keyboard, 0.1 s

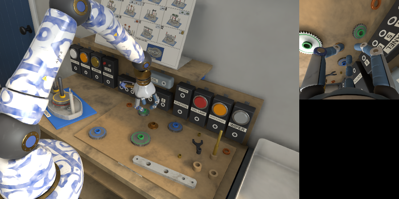R 22 587 844, 11 96 24, 64 -25 73, 31, tips 0 -24 146, 20 12 147, -20 12 147. Base. Camera 685, 4 55 84, 100 -7 0

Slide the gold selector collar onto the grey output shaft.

> d13 f6 s4 x1
